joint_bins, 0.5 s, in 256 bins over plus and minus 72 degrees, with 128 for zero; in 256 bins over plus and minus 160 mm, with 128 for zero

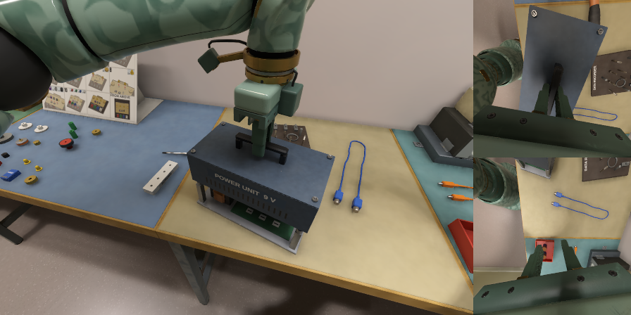R joints 159 62 -115 101 -114 140 -105, 439 -357 1127, 1 2 -100, 100 0 1, 36. L joints 122 4 -86 83 -113 120 -80, 476 -43 1027, -1 0 -100, 87 -49 -1, 14. Torso joints 214. Base. Head 0 43. Camera 205 0 1252, 73 0 -68, 0 -100 0

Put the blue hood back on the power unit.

128 128 128 128 128 128 128 83 127 128 127 130 127 127 130 0 128 128 128 128 128 128
